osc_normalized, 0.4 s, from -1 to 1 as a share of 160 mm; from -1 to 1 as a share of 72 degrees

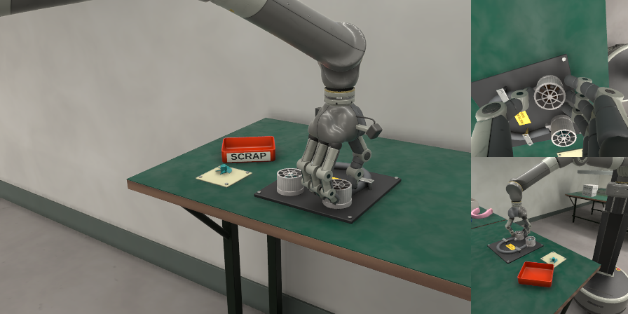R 533 -567 52, 0 0 -100, -78 62 0, 55, tips 0 -40 176, 30 36 178, 0 39 178, -30 36 178. Camera -487 -722 508, 88 32 -36, 33 -94 -5

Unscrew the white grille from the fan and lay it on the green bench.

[0.000, 0.000, 0.000, 0.000, 0.000, 0.000, 0.48, 0.000, 0.056, -0.015, 0.000, -0.024, -0.006, 0.000, -0.020, -0.009, 0.000, -0.024, -0.006]
